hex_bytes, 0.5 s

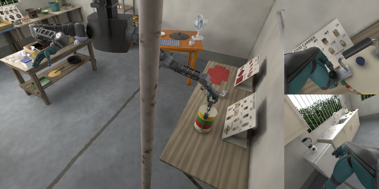R -662 571 943, -4 55 -83, -98 12 13, 96, tips 15 -12 123, 21 106 124, 4 106 125, -13 107 122. L 583 984 1014, 1 100 -1, -90 1 43, 17, tips 14 -24 124, 16 -66 126, 7 -45 70, -10 -42 62. Base. Camera 1219, 0 66 75, 100 1 0

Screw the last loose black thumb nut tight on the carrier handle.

800800800800800800000800800800800800800800800800800800800800800800800800800FFF7E47747E882A89B7E3800800800800800800800800800
